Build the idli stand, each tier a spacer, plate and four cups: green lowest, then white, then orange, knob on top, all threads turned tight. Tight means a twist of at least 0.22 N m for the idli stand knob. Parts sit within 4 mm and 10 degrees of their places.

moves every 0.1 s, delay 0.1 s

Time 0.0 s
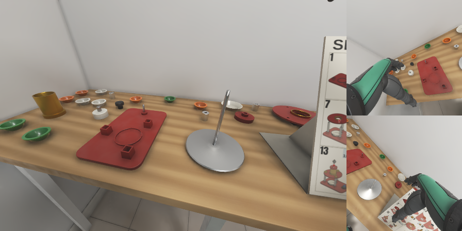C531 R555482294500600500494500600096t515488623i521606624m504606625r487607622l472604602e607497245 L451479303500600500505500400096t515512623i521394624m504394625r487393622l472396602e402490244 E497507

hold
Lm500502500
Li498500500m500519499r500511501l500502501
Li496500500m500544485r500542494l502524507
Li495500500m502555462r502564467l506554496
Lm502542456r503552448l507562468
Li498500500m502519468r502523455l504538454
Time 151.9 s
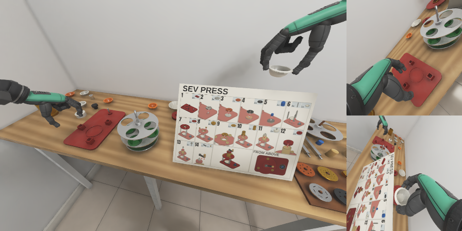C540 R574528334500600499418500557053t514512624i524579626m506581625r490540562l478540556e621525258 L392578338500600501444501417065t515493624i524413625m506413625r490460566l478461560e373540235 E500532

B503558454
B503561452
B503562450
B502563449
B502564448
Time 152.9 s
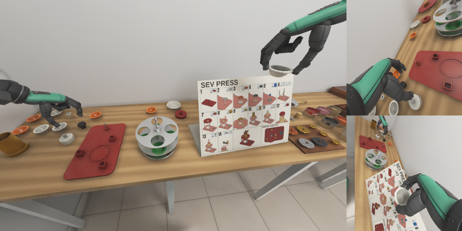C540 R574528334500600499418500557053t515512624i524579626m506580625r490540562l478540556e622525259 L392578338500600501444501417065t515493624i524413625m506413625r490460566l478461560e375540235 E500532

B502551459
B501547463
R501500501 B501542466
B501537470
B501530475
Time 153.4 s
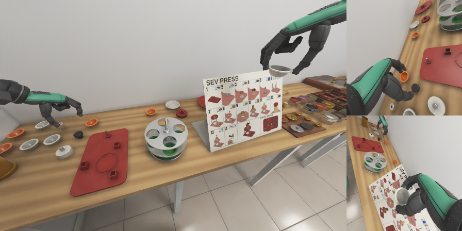C540 R574528334500600499418501557053t515512624i524579626m506580625r490540562l478540556e621525258 L392578338500600501444501417065t515493624i524413625m506413625r490460566l478461560e374540235 E500532

B500524481
B500517486
B500511491
hold
hold
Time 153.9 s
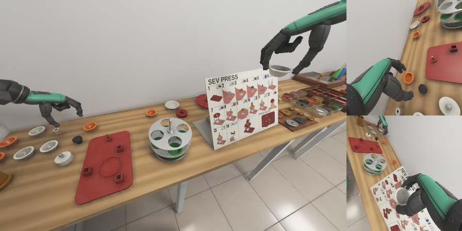C540 R574528334500600499418501557053t515512624i524579626m506580625r490540562l478540556e620525257 L392578338500600501444501417065t515493624i524413625m506413625r490460566l478461560e372540237 E500532

hold
hold
hold
L498501499
L491503495500499500500
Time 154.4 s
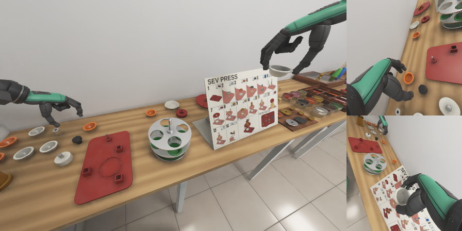C540 R574528334500600499418500557053t515512624i524579626m506580625r490540562l478540556e619525257 L392578338500600501444501417065t515493624i524413625m506413625r490460566l478461560e372540237 E500532

L483506491500498500500
L471510485500497500500
L462515480500496500500
L455518476500495500500
L452520475501495500500
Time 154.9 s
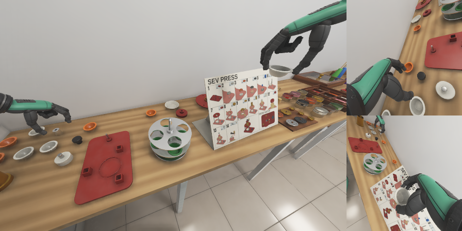C540 R574528334500600499418500557053t515512624i524579626m506580625r490540562l478540556e619525257 L379583331500600501449501414065t515493624i524413625m506413625r490460566l478461560e371535230 E500532

L450520475501495500500
L450520475500496500500
L455518478500497500500
L461516481500497500500
L470513486
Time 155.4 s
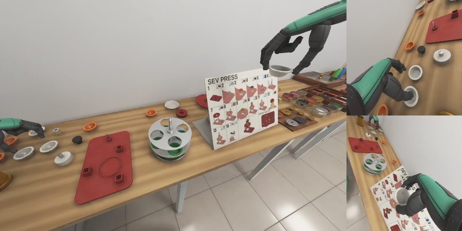C540 R574528334500600499418500557053t515512624i524579626m506580625r490540562l478540556e619525257 L354593319501600502455502411065t515493624i524413625m506413625r490460566l478461560e371529223 E500532

L479509490500499500500
L490505495500499500500
hold
hold
L500499500
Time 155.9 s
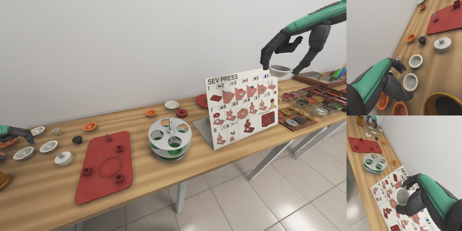C540 R574528334500600499418500557053t515512624i524579626m506580625r490540562l478540556e619525257 L347597315501600502457502410065t515493624i524413625m506413625r490460566l478461560e371530223 E500532

L500501500
L500508500
L501515500
L501516501
L500513500499500501500
L500508500
